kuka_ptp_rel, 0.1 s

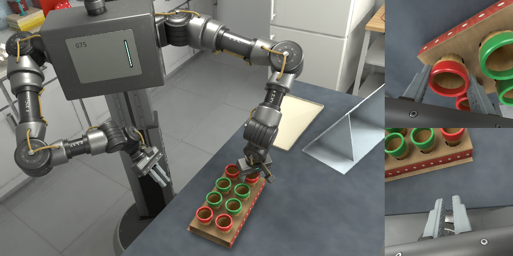R joints 59 1 -103 110 -49 -62 -61, 355 120 973, 38 49 -79, 79 -61 0, 13. L joints 79 56 -118 98 -65 2 139, 361 430 931, -29 -4 -96, 14 -99 0, 53. Torso joints 922. Base. Camera 1224 216 1905, -77 3 -63, 12 99 -11

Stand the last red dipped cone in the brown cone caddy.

R: PTP_REL {A1 0.02, A2 0.03, A3 -0.01, A4 -0.03, A5 0.08, A6 0.07, A7 -0.07}
L: PTP_REL {A1 -0.05, A2 -0.07, A3 -0.01, A4 -0.14, A5 0.04, A6 0.04, A7 -0.06}
L: GRIP(52.7)
